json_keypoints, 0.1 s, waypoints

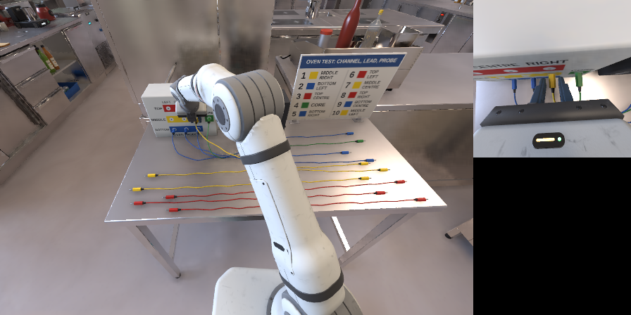R 690 366 110, 51 7 -86, 13 -99 -1, 24. Base. Head 3 46. Camera 4 154 591, 70 4 -72, 5 -100 0
{"arm": {"points": [628.6, 357.9, 212.5, 687.0, 388.3, 109.7, 692.6, 344.2, 109.4]}, "base": [0.0, 0.0, 0.000], "head": [0.054, 0.798]}

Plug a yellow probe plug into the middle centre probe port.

{"arm": {"points": [618.7, 356.5, 219.6, 676.1, 387.9, 116.5, 682.0, 343.8, 116.0]}, "base": [-0.2, 0.0, 0.000]}
